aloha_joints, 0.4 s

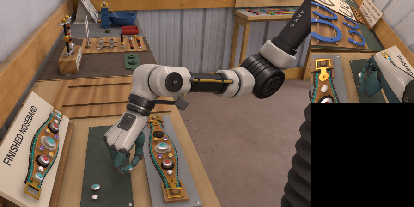R joints 16 17 88 33 -69 -25, 527 -296 40, 3 1 -100, 92 39 3, 7, tips 18 31 107, 18 60 109, 7 45 63, -10 42 56, -22 42 51. Torso joints 435. Base. Camera 749 207 498, -45 -77 -46, -86 51 0
[0.278, 0.299, 1.543, 0.568, -1.197, -0.434, 0.07, 0.018, 0.031, 0.107, 0.018, 0.060, 0.109, 0.007, 0.045, 0.063, -0.010, 0.042, 0.056, -0.022, 0.042, 0.051, 0.435, 0.000, 0.000, 0.000]

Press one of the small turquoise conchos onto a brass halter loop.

[0.066, 0.196, 1.839, 0.433, -1.257, -0.351, 0.00, 0.018, 0.037, 0.104, 0.020, 0.052, 0.104, 0.007, 0.044, 0.064, -0.011, 0.042, 0.056, -0.021, 0.042, 0.052, 0.435, 0.000, 0.000, 0.000]
